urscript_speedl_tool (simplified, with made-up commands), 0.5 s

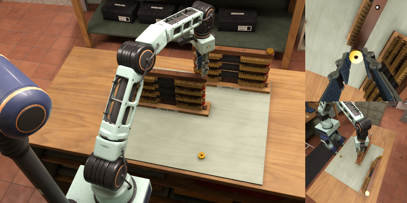R 97 1022 1033, 0 100 -1, -41 1 91, 27. Base. Camera 2131, -8 76 65, 99 11 0

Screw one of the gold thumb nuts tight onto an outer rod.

speedl(in_tool([-0.002, -0.001, 0.008, 0.00, 0.00, 0.00]), a=5)
rq_move(254)
set_base([0.000, 0.000, 0.000])
